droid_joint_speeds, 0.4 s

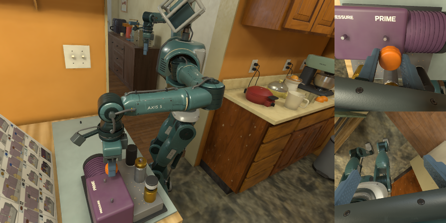R joints 0 123 35 136 -44 86 -125, 252 -244 346, 0 0 -100, 0 -100 0, 110. L joints 78 105 -83 87 94 -86 0, 266 647 164, 1 0 -100, 32 -95 1, 37. Torso joints 462. Base. Camera 157 1067 604, -8 -88 -47, -99 1 13

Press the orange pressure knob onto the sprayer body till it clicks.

[0.00, -0.01, 0.00, 0.01, -0.01, 0.00, 0.00, 0.00, 0.09, -0.16, -0.05, -0.77, -0.01, -0.07, -0.22, 0.75, 0.002, 0.000, 0.000, 0.000]
